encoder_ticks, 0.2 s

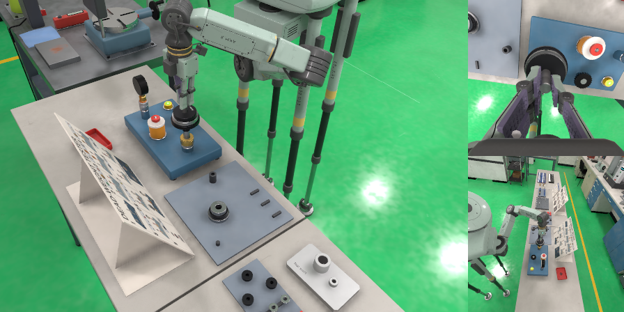R joints -70 115 57 110 53 108 130, 586 36 234, 0 0 -100, -6 -100 0, 14. Torso joints 617. Base. Camera 1191 740 908, -55 -46 -70, -66 75 2
1248,3360,2701,3300,2655,3275,3528,14,617,0,0,2048

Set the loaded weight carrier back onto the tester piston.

1248,3358,2701,3303,2656,3274,3527,6,617,0,0,2048
